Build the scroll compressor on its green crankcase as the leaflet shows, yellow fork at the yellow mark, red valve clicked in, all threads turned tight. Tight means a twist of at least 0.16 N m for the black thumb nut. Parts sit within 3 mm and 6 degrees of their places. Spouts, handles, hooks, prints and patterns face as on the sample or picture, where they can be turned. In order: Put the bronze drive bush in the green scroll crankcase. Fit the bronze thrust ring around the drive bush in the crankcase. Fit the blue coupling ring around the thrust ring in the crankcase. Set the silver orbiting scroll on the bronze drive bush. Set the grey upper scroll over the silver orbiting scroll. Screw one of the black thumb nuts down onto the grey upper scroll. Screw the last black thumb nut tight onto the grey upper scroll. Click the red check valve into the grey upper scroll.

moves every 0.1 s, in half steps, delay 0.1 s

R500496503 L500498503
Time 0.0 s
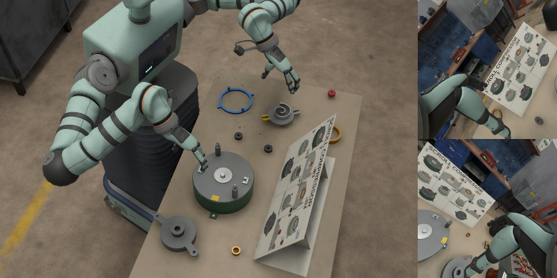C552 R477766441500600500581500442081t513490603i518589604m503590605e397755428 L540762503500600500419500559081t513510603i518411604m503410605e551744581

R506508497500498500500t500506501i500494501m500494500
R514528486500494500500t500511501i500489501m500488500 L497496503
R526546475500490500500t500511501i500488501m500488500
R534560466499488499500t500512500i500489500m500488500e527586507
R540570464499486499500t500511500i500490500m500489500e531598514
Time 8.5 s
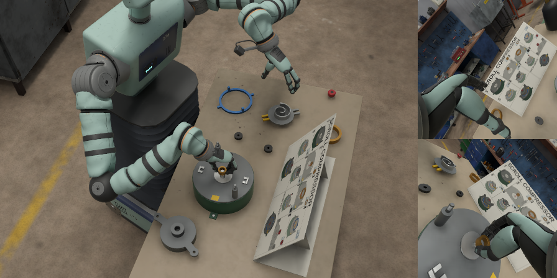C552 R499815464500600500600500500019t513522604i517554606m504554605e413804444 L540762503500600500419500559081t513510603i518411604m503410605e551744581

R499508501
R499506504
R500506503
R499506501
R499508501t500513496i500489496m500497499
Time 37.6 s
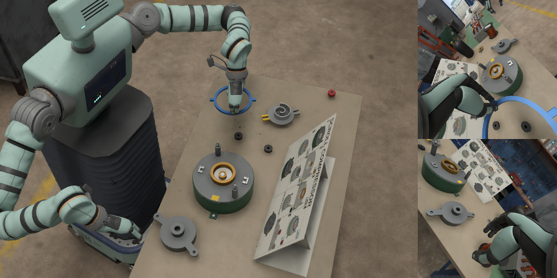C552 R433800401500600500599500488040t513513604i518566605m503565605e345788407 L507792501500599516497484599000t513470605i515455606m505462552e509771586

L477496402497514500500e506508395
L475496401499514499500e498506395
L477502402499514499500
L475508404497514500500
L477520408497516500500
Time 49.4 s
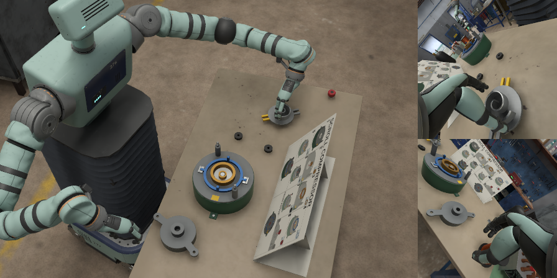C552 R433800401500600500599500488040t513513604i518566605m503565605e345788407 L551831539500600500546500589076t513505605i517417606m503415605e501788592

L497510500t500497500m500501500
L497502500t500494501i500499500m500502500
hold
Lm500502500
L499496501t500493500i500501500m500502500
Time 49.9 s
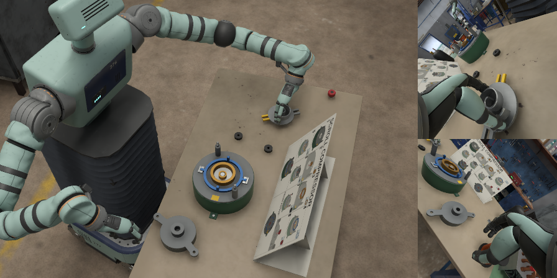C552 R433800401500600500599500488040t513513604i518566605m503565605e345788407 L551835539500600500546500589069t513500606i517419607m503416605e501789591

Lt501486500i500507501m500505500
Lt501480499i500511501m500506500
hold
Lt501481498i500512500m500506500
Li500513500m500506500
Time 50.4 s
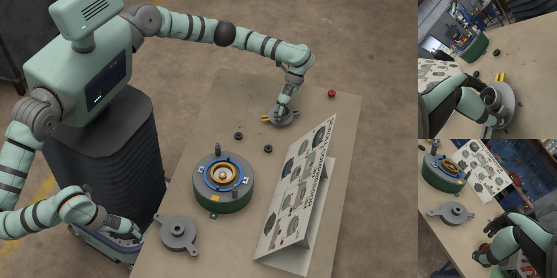C552 R433800401500600500599500488040t513513604i518566605m503565605e345788407 L552835539500600500546500589059t513494606i518422607m503421605e501789592

Lt501481498
Li499514500m500507500
Lt501480498
Lt501480497
hold
hold
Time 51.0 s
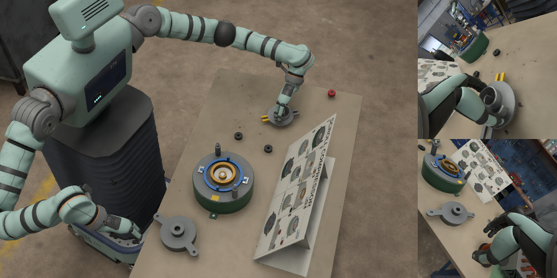C552 R433800401500600500599500488040t513513604i518566605m503565605e344788407 L551835539500600500546500589058t513493605i518423606m503423606e501790592

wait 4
L497494500
hold
hold
L497476500500496500500
L497456500500492500500
L497434500500488500500e503484514
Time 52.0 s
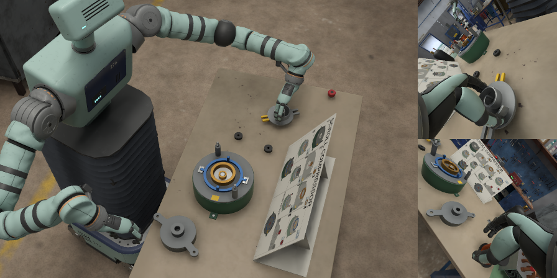C552 R433800401500600500599500488040t513513604i518566605m503565605e345788407 L551833539500600500545500589058t513494605i518423606m503423606e501789592

L496414499500484500500e504476518
L490402493500480500500e505466523
L486400486499478501500e504462521
L478404472499474501500e504464518
L469412457499472499500e506468514
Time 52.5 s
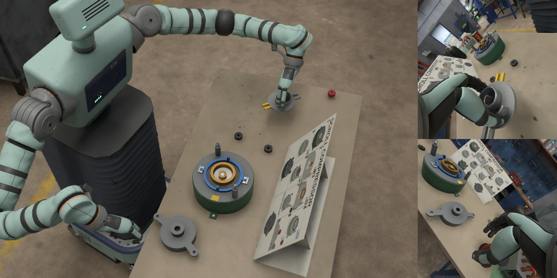C552 R433800401500600500599500488040t513513604i518566605m503565605e344788407 L550812537500600500529500596058t513494605i518423606m503423606e501782599

L458430443499472499500e506478506
L450446432499474501500t500480498m501506499e506488494
L447462426499476501500e510492485
L445476422499476501500
L443488419499478501500
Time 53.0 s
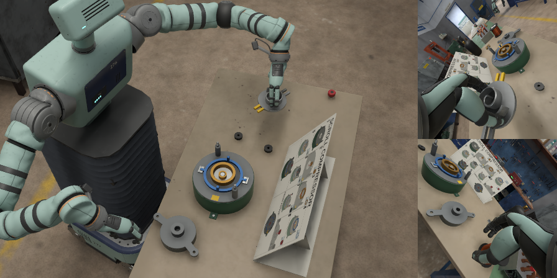C552 R433800401500600500599500488040t513513604i518566605m503565605e344788407 L538796521500600500504500600058t513494605i518423606m503423606e503776600

L440492419499480499500
L441494420499480499500
L443494419497480500500
L443494419499478501500e515510432
L441494420499478501500
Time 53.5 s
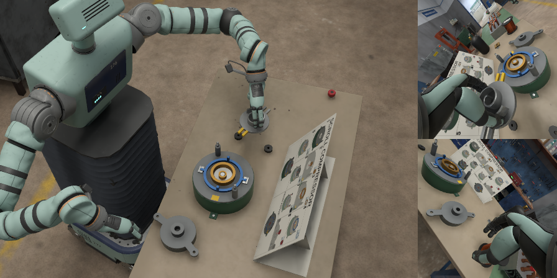C552 R433800401500600500599500488040t513513604i518566605m503565605e344788407 L522795498500600500483500599058t512494605i518423606m503423605e507776589

L441494420499480499500
L443498422499480499500
L443504422499478499500
L445512425499476501500
L454524436499476501500e489520424
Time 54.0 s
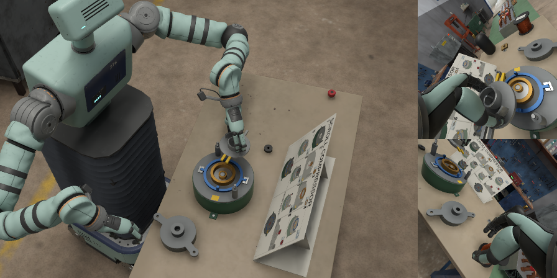C552 R433800401500600500599500488040t513513604i518566605m503565605e344788407 L506797476500600501463500593058t512494605i518423606m503423605e509776567

L464536452499478499500
L478538474499482499500
L490530493500488500500
L497516503
hold
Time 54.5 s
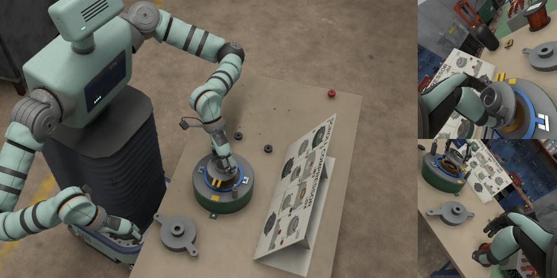C552 R433800401500600500599500488040t513513604i518566605m503565605e344788407 L498807464500600501446499584058t512494605i518423606m503423605e506781553

hold
hold
hold
hold
L501494504497500500500
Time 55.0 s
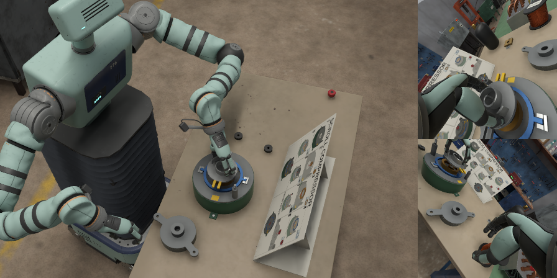C552 R433800401500600500599500488040t513513604i518566605m503565605e344788407 L498808464500600501446499584058t512494605i518423606m503423605e506782553

hold
Lt502479498m501506499
L499492504
hold
L499494504
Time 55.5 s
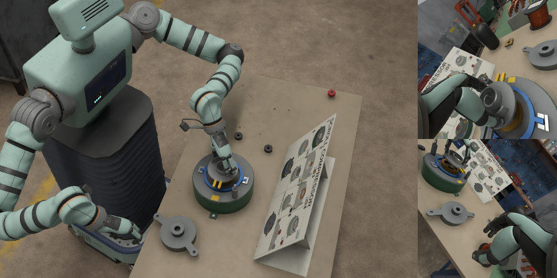C552 R433800401500600500599500488040t513513604i518566605m503565605e344788407 L498808464500600500446500584058t513494605i518423606m504423605e506782554

L496504507
L496512510
L497506508
hold
hold
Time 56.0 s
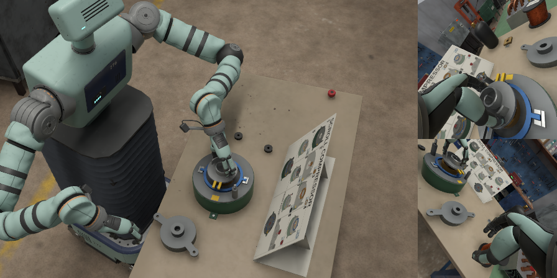C552 R433800401500600500599500488040t513513604i518566605m503565605e344788407 L498811466500600500446500584058t513494605i518423606m504423605e505784556

hold
L499498501
L499506501
hold
hold
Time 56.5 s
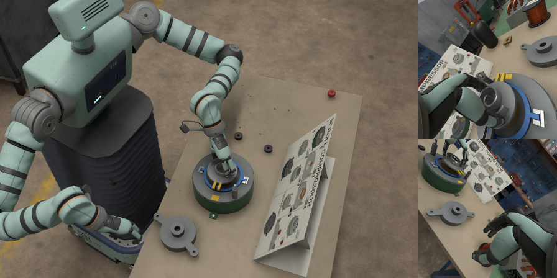C552 R433800401500600500599500488040t513513604i518566605m503565605e344788407 L498812465500600500446500584058t513494605i518423606m504423605e505785556

hold
L500494503
L500500503
L500504503500498500500
L500502503
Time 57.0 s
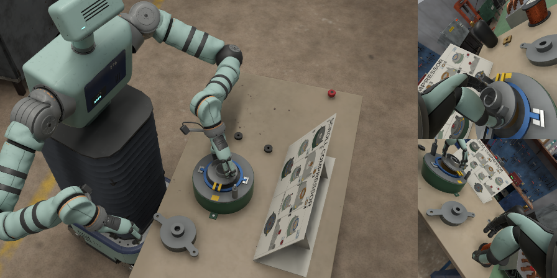C552 R433800401500600500599500488040t513513604i518566605m503565605e344788407 L498813465500600500446500584058t513494605i518423606m504423605e505785556

L497502503
L497504503
hold
L500498503
L500498503
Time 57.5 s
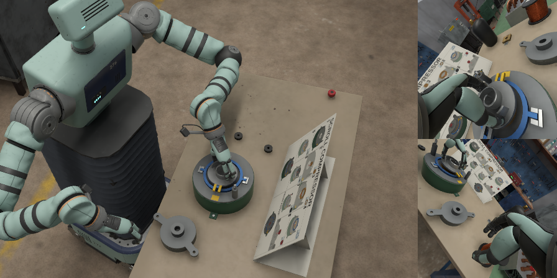C552 R433800401500600500599500488040t513513604i518566605m503565605e344788407 L498815465500600500445500584058t513494605i518423606m504423605e504787556

hold
hold
R510502510500508500500t500494500i500506500m500506500 Lt501489500i499507500m500503500
R521508519500516500500t500491500i500509500m500510500 Lt500499500i500501500m500500501
R531512529500522500500 L500496503t500501500i500499500m500499500
R538514533499528499500 L500494503t500501500i500498501m500498500
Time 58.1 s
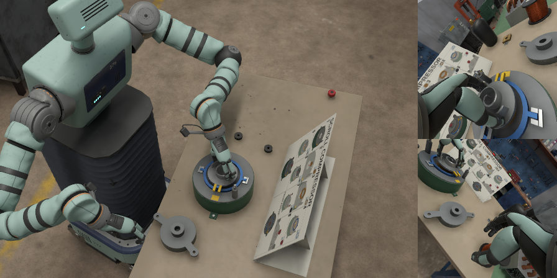C552 R436801402500600500598500482049t513509604i518570605m503570605e346788406 L498815465500600500445500584059t513494605i518423606m504422605e504787556

R541516536499532499500e550508490 L500490503t500502500i500498501m500498500
R541518536500532500500e558514493 L497486503t500502500i500498500m500497500
R542518534500532500500 L497478503t500510500i500494499m500495500
R542518534501532499500 L501472504i500493498
R541520536500532497500 L515476518500496500500
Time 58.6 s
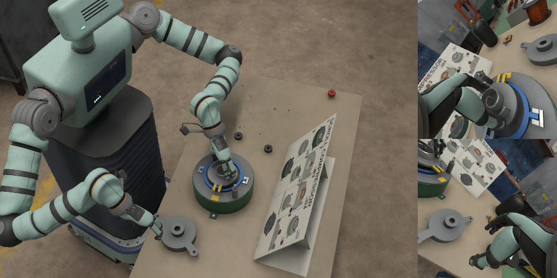C552 R447807411499600500589500454058t513504604i518575605m503575605e360790403 L498813465500600500445500584067t513499605i518420607m504418605e505785556

R539520534499532499500 L532482536500490500500
R541520533500532500500 L549482550500484500500i499500500
R539522531500532500500 L560478561500480500500i500502501
R532524530500532500500 L565476566500478500500i500503501
R528524526500530500500 L566478567500478500500
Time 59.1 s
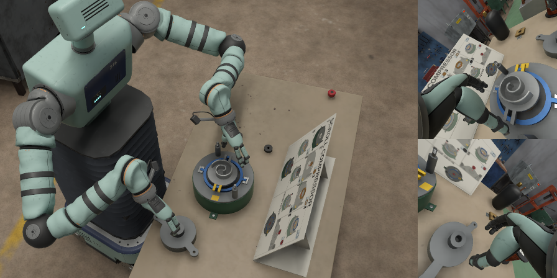C552 R459814419500600500570500429058t513504604i518575605m503575605e379794405 L509807475500600500436500577079t513506605i518413605m504416605e508781565

R520522517501524499500 L566478567500478500500i500501500
R508518511500516497500 L566476567501478499500
R501508507499508499500 L565476566501480499500
R499500501 L562478563500480500500
L551482551500482500500
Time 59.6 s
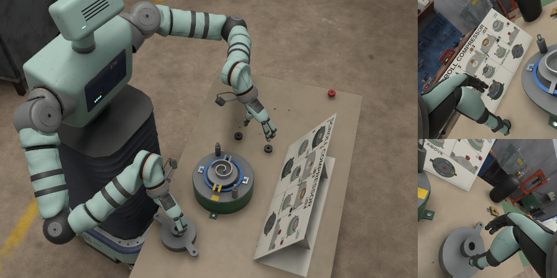C552 R464820423500600500555499416058t513504604i518575605m503575605e388799409 L528802493500600500422500562078t513506605i518416606m504416605e509774581

L538486538501486499500
L520490520
hold
hold
hold
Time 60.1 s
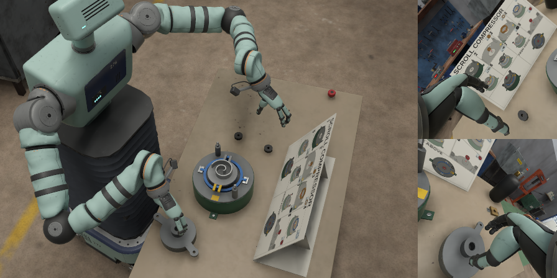C552 R464820423500600499555499416058t513504604i518575605m503575605e388799409 L537799502500600500416500554078t513506605i518415605m504416605e508771587

R499496501
hold
L497498500
L496498499
hold
hold
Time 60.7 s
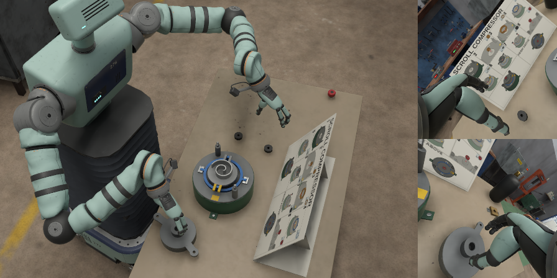C552 R464820423500600500555499416058t513504604i518575605m503575605e388799409 L537800501500600500416500554078t513506605i518415605m504416605e508771587

hold
R497514500501502501500t500502500i500499500m500499500
R497532500t500507500i499495500m501498500
R497540500t500504500i500497500
R497540500t500505500i500497500
R497534500t500511499i500492500m500495500
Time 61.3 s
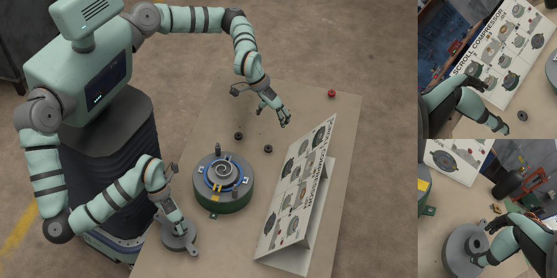C552 R464827423499600500554501416052t513508604i518572605m504574605e386801410 L537800501500600500416500554078t513506605i518415605m504416605e508771587

R499522501t500499500i500499500m500497500
R499510501
hold
hold
Rt500499500
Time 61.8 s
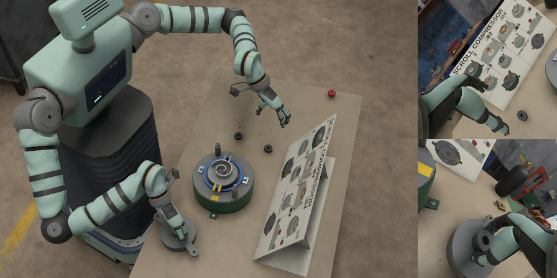C552 R464833423499600500554500416050t513508604i518570605m504571605e385803411 L537800501500600500416500554078t513506605i518415605m504416605e508771587

Rt500503500i500497500m500498500
Rt500505500i500494500m500496500
Rt500505500
Rt500505500i500495500m500496500
Rt500504500i500495500m500496500
Rt500504500m500496500
Rt500504500i500501500m500496500
Rt500499500m500496501
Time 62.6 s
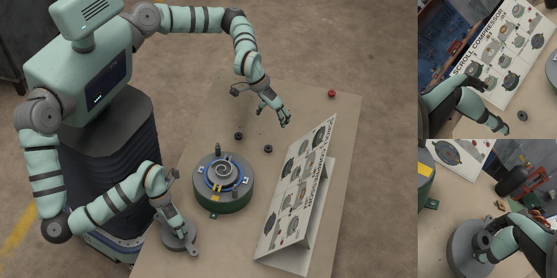C552 R464833423499600500554500416036t513514605i518563605m504563605e384803411 L537800501500600500416500554078t513506605i518415605m504416605e508771587

Rm500496501
Rt500506499i500496500m500499500
Rt501518496i499488498m500496498
Rt501523495i499485497m500494498
Rm500493498
Rt502522495i500485497m500492498
Rt502522494
Rt503523494i499484496
Ri499484496
Rt503524493m500492498
Rt503525493i499483496
Rt503526492
Ri499482495
Rt503527492m501491497
Rt503529490i500480494m501490497
hold
Ri499480494
hold
R499494501
R499490501
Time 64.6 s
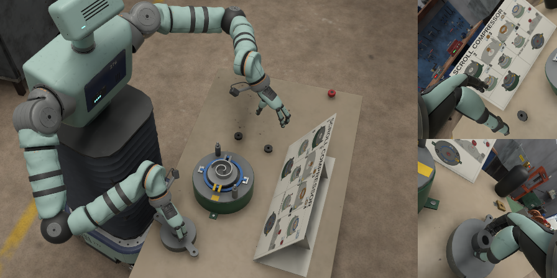C552 R464833423500600500554500416032t513517604i518562605m503561605e384803411 L537799501500600500416500554078t513506605i518415605m504416605e508771587

R499486501
R499480501
R499472501
R499470501
hold
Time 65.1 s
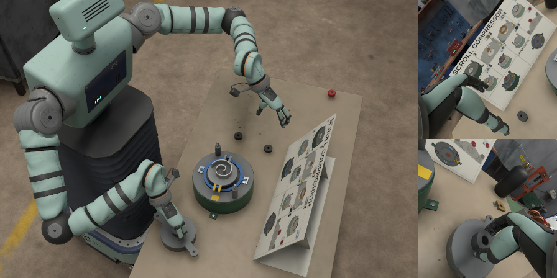C552 R464831423499600500554501416032t512517604i518562605m503561605e385803411 L537800501500600500416500554078t513506605i518415605m504416605e508771587

hold
R499478501
hold
hold
hold
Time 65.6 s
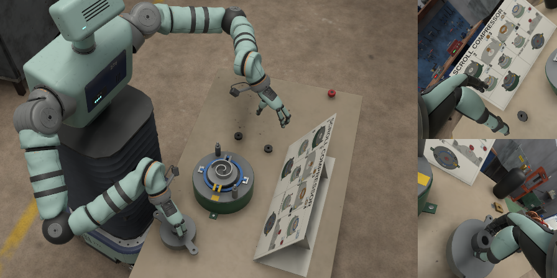C552 R464828423499600500554501416032t513517604i518562605m503561605e386802411 L537799501500600500416500554078t513506605i518415605m504416605e508771587

hold
hold
R497490503
hold
hold
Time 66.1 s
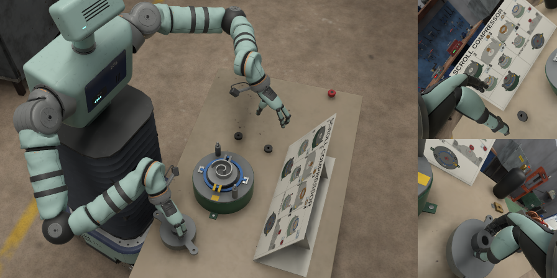C552 R464829423499600500554501416032t513517604i518562605m503561605e385802411 L537800501500600500416500554078t513506605i518415605m504416605e508771587

hold
R496478501500494500500
R497468503500486500500
R497462503500478500500
R499458501500474500500
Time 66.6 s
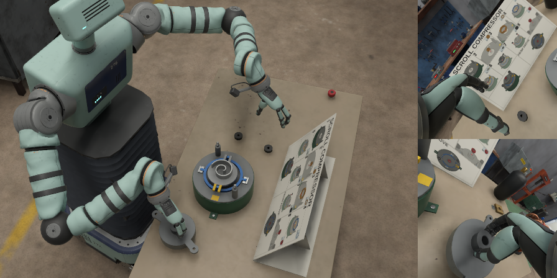C552 R464827423499600500558501419032t513517604i518562605m503561605e385801410 L537800501500600500416500554078t513506605i518415605m504416605e508771587

R499450501499470499500
R497446503499466499500
R500446506501464499500
R501448504501464499500
R501450507500466500500
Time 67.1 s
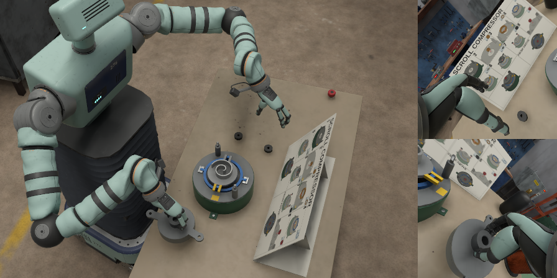C552 R464816423500600500580500440032t513517604i518562605m503561605e381794405 L537800501500600500416500554078t513506605i518415605m504416605e508771587

R503452509500466500500
R504454510500464500500
R506456511500464500500
R507458513500464500500
R508458514501466499500
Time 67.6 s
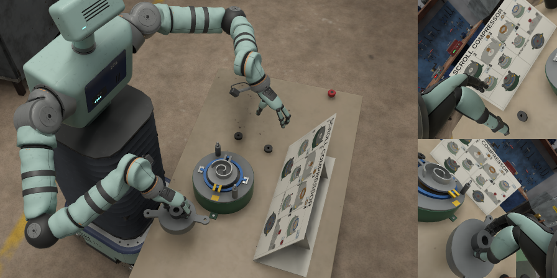C552 R466807425499600500596501471032t513517604i518562605m503561605e380788402 L537800501500600500416500554078t513506605i518415605m504416605e508771587

R508462517501466499500
R510464518499464499500
R511464520499464499500
R511466520500464500500
R513468521500466500500
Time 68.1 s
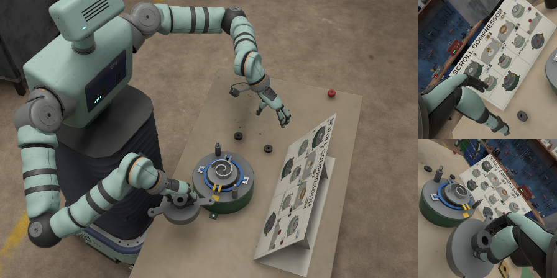C552 R469799429500600500600500505032t513517604i518562605m503561605e384786401 L537800501500600500416500554078t513506605i518415605m504416605e508771587

R514472523500466500500
R517474526500464500500
R517474528500464500500
R517476528500464500500
R518478530501466499500
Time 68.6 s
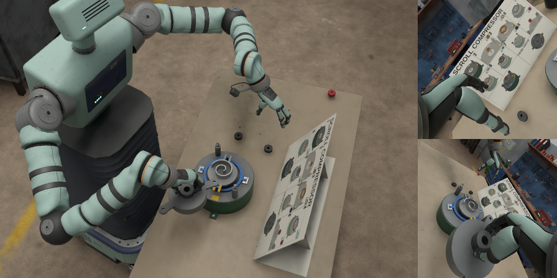C552 R474795435499600500592500539032t513517604i518562605m503561605e392784402 L537800501500600500416500554078t513506605i518415605m504416605e508771587

R520480531501466499500
R521484533499464499500
R522486534499464499500e551504526
R524486536500466500500e551504529
R524486536500466500500e549496527
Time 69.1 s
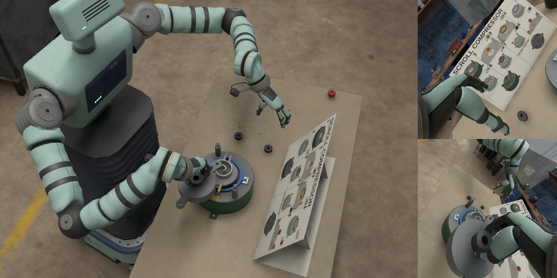C552 R481794443500600500573500568032t513517604i518562605m503561605e404784407 L537800501500600500416500554078t513506605i518415605m504416605e508771587

R522486537500464500500t503530490m500491497e548490526
R522488537500464500500e546488527
R524488536500466497500e546488530
R522490534499466499500e545486531
R521490533500464500500e545482534
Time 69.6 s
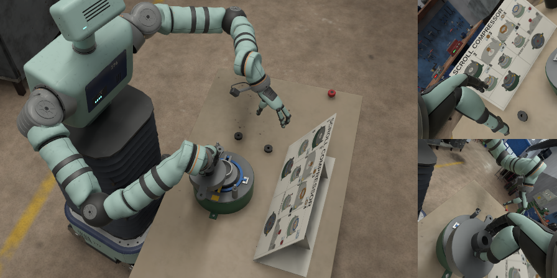C552 R489794453500600500546500589032t513517604i518562605m503561605e417782414 L537800501500600500416500554078t513506605i518415605m504416605e508771587

R521490533500464500500e545482537
R520492531499466499500e544480539
R518494530499466499500e541478538
R517494528500466500500e539476540
R513496524500470500500e532480536
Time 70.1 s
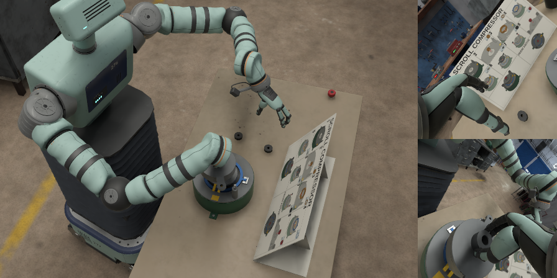C552 R496795461500600500513500599032t513517605i518562605m503561605e429778424 L537800501500600500416500554078t513506605i518415605m504416605e508771587

R508494517500476497500e524484530
R504494510500484497500e517488523
R499494504500490500500e513490516
R497496503500490500500e508492511
R496494501499492499500e507492510
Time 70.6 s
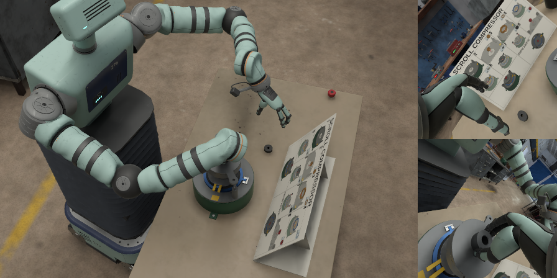C552 R499797465500600500492500600032t513517605i518562605m503561605e435775431 L537800501500600500416500554078t513506605i518415605m504416605e508771587

R496492501e506492506
Re504492504
R494488500500500500500
hold
hold
